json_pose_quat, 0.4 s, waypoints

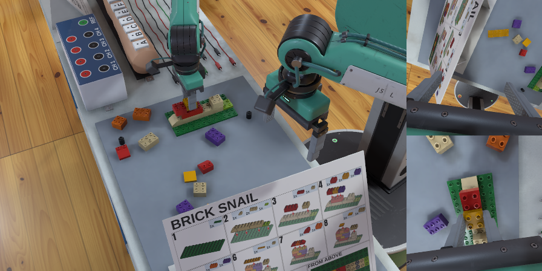R 561 -267 85, -1 0 -100, -21 -98 0, 31. L 601 148 347, 1 0 -100, 0 -100 0, 110. Base. Camera 1057 545 1020, -36 -55 -75, -81 58 -3
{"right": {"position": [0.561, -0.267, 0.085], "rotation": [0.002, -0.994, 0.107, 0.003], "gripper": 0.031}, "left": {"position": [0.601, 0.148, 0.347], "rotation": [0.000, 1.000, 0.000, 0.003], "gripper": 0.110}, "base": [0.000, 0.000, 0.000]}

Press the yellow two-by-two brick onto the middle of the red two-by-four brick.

{"right": {"position": [0.561, -0.267, 0.076], "gripper": 0.000}}
